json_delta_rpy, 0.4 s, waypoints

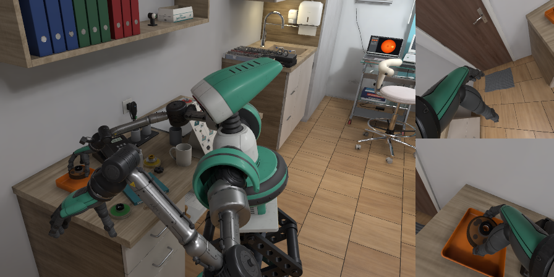R 757 -168 69, 12 34 -93, 94 -34 0, 82, tips 15 -1 125, 23 95 126, 7 96 125, -10 43 56, -22 42 51. L 354 480 373, 0 0 -100, -100 0 0, 96, tips 15 12 123, 21 -106 124, 4 -106 125, -13 -107 122, -28 -104 102. Base. Camera 12 1020 914, 12 -88 -46, -99 -15 3

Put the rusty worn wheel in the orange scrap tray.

{"right": {"position": {"x": -2.5, "y": -3.1, "z": -42.2}, "rotation": {"roll": 0.2, "pitch": 0.0, "yaw": 0.3}, "grip": 0.70, "thumb": {"thumb_x": 1.2, "thumb_y": 28.0, "thumb_z": 0.1}, "index": {"index_x": -1.6, "index_y": -14.0, "index_z": 1.0}, "middle": {"middle_x": 0.5, "middle_y": -15.0, "middle_z": -1.0}, "ring": {"ring_x": -0.1, "ring_y": 0.2, "ring_z": -0.2}, "little": {"little_x": 0.4, "little_y": 0.1, "little_z": 0.1}}, "left": {"position": {"x": -0.2, "y": 0.1, "z": -0.1}}, "base": {"forward": -0.3, "left": 0.0, "turn_left": 0.0}}
